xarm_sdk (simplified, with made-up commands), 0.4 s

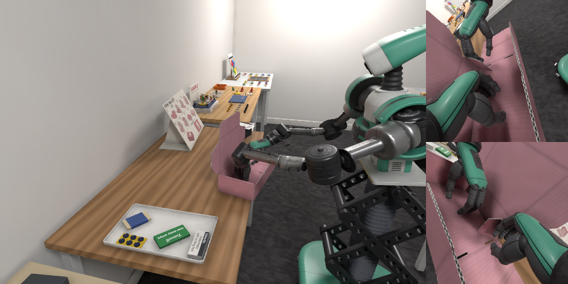R 536 -86 819, 29 14 -95, 87 38 32, 17, tips 15 36 121, 21 66 124, 4 70 124, -12 75 122, -27 77 109. L 541 63 797, -5 0 -100, -8 100 1, 42, tips 11 -17 124, 21 -75 125, 4 -72 125, -12 -75 122, -28 -78 109. Base. Camera 448 1091 1437, 21 -89 -40, -97 -24 1
right.set_servo_cartesian([536.0, -86.4, 818.6, 161.4, -0.7, 114.1])
right.set_gripper_position(146)
right.move_thumb(15.1, 36.4, 120.9)
right.move_index(20.8, 66.2, 124.2)
right.move_middle(3.7, 69.6, 124.2)
right.move_ring(-12.3, 74.7, 121.8)
right.move_little(-27.2, 77.2, 109.1)
left.set_servo_cartesian([541.2, 62.6, 797.3, 179.7, -2.7, -175.5])
left.set_gripper_position(372)
left.move_thumb(11.0, -16.7, 124.4)
left.move_index(20.7, -75.3, 125.4)
left.move_middle(3.9, -72.0, 124.6)
left.move_ring(-12.4, -75.3, 121.5)
left.move_little(-27.7, -78.0, 109.1)
base.move(0.0, 0.0, 0.0)

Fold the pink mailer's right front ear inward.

right.set_servo_cartesian([531.5, -81.1, 820.4, 161.5, -0.8, 114.2])
right.set_gripper_position(386)
right.move_thumb(14.5, 18.3, 124.3)
right.move_index(20.7, 74.8, 125.7)
right.move_middle(4.2, 79.6, 126.2)
right.move_ring(-12.3, 75.5, 121.7)
right.move_little(-27.1, 78.1, 109.0)
left.set_servo_cartesian([536.4, 61.0, 778.4, 179.2, -4.2, -175.9])
left.set_gripper_position(398)
left.move_thumb(18.1, -26.2, 123.8)
left.move_index(21.3, -76.3, 125.5)
left.move_middle(3.9, -95.5, 128.7)
left.move_ring(-12.4, -74.9, 121.4)
left.move_little(-27.7, -77.9, 109.1)
base.move(-0.1, -0.7, -0.1)
